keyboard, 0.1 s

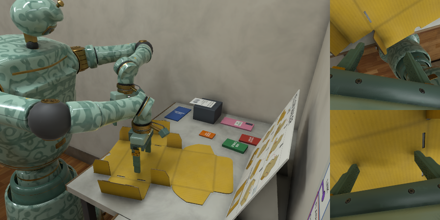R -75 526 692, -1 100 0, -24 0 -97, 110. L -158 456 850, -6 99 -14, -83 -12 -54, 79. Base. Camera 1335, 0 43 90, 100 -1 0

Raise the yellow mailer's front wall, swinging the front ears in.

R> f4 L> w1 e7 l1 z3
